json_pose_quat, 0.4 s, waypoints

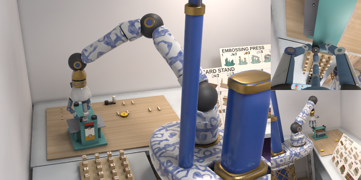R 434 337 166, 0 0 -100, -51 -86 0, 29, tips 0 -22 147, 19 11 146, -20 11 147. Base. Camera -883 790 935, 80 -43 -43, -48 -88 -1
{"arm": {"position": [0.434, 0.337, 0.166], "rotation": [0.001, 0.965, -0.264, 0.002], "gripper": 0.029, "thumb": [0.000, -0.022, 0.147], "index": [0.019, 0.011, 0.146], "middle": [-0.020, 0.011, 0.147]}, "base": [0.000, 0.000, 0.000]}

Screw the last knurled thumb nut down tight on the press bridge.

{"arm": {"position": [0.433, 0.337, 0.165], "rotation": [0.001, 0.942, -0.336, 0.002], "gripper": 0.007, "thumb": [0.000, -0.019, 0.146], "index": [0.014, 0.008, 0.146], "middle": [-0.013, 0.008, 0.147]}}
